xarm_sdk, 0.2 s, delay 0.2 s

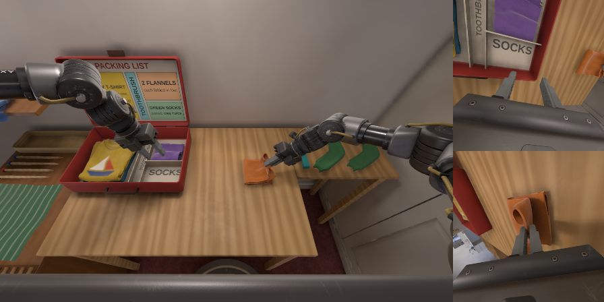R 545 -176 60, -2 64 -77, 3 -76 -64, 7. L 501 251 193, 5 -24 -97, 0 -97 24, 50. Base. Head 0 52. Camera 125 0 686, 62 0 -79, 0 -100 0
right.set_servo_cartesian([545.4, -176.1, 60.0, -139.9, -0.3, 2.0])
right.set_gripper_position(54)
left.set_servo_cartesian([501.4, 251.4, 192.5, 166.0, -2.9, 0.6])
left.set_gripper_position(388)
base.move(0.0, 0.0, 0.0)
head.move(0.1, 51.9)

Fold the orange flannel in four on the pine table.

right.set_servo_cartesian([545.6, -186.9, 40.6, -135.8, -0.4, 2.0])
right.set_gripper_position(34)
left.set_servo_cartesian([501.5, 252.0, 192.3, 166.0, -2.9, 0.6])
